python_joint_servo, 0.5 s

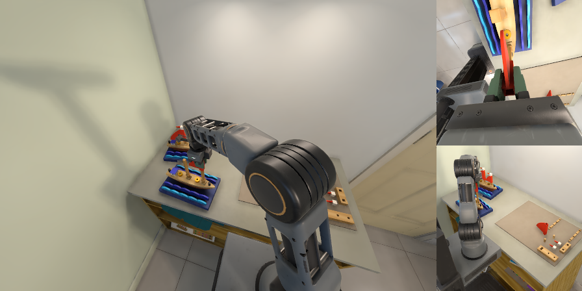R joints -50 24 92 0 64 -36, 368 365 1059, 0 0 -100, 100 -8 0, 19. Torso joints 526. Base. Camera 18 189 1556, 67 19 -71, 27 -96 0
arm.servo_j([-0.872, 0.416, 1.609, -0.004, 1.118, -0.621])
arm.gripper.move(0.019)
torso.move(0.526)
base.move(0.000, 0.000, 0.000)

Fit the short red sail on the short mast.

arm.servo_j([-0.872, 0.494, 1.686, -0.004, 0.963, -0.621])
arm.gripper.move(0.000)
